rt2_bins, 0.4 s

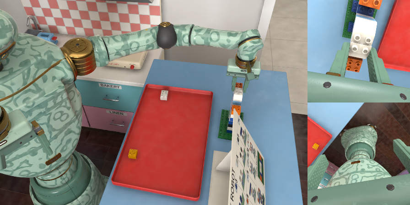R 404 -78 473, 0 0 -100, 0 -100 0, 110. L 441 674 209, 0 0 -100, -83 -56 0, 30. Base. Camera 828 -48 964, -54 42 -73, 66 75 -6

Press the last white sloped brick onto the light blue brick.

0 128 128 128 128 128 128 0 127 128 119 128 128 128 255 128 128 128
